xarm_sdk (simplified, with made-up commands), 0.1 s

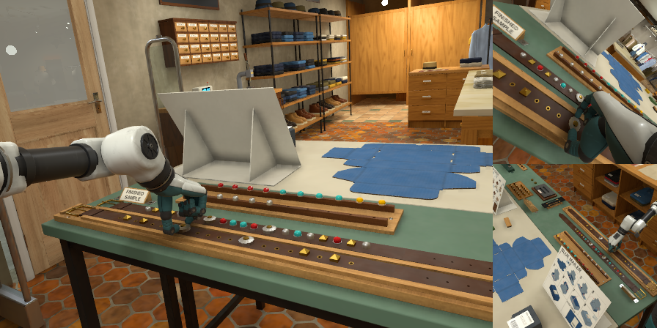R 399 -475 23, 0 0 -100, 100 1 0, 13, tips 17 27 107, 17 65 108, 7 45 63, -10 43 56, -22 42 51. Base. Camera -116 -975 343, 81 52 -27, 52 -85 -10
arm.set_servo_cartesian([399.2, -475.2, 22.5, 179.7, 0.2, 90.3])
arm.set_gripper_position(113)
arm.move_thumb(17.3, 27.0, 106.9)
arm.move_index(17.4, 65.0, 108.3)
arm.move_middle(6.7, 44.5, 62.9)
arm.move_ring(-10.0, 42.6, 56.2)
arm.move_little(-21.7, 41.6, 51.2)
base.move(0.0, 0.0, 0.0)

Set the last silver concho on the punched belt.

arm.set_servo_cartesian([399.2, -475.4, 22.4, 179.7, 0.2, 88.3])
arm.set_gripper_position(0)
arm.move_thumb(16.1, 30.9, 104.0)
arm.move_index(18.6, 58.3, 105.5)
arm.move_middle(6.7, 45.5, 62.9)
arm.move_ring(-10.5, 42.1, 56.6)
arm.move_little(-21.3, 41.6, 51.2)
